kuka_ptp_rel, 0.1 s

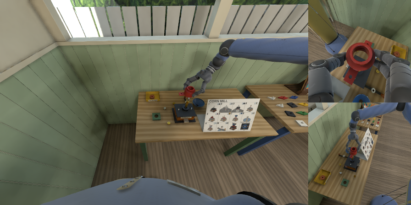R joints 105 44 -116 91 -60 50 110, 751 -205 1098, -36 56 -74, 84 54 1, 67, tips 0 -44 176, 15 45 178, -15 46 178. Torso joints 800. Base. Camera 137 1 1614, 67 8 -74, 11 -99 0

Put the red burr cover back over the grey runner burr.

PTP_REL {A1 -1.21, A2 -0.26, A3 -0.28, A4 -0.92, A5 0.49, A6 -0.39, A7 -0.83}
GRIP(51.8)
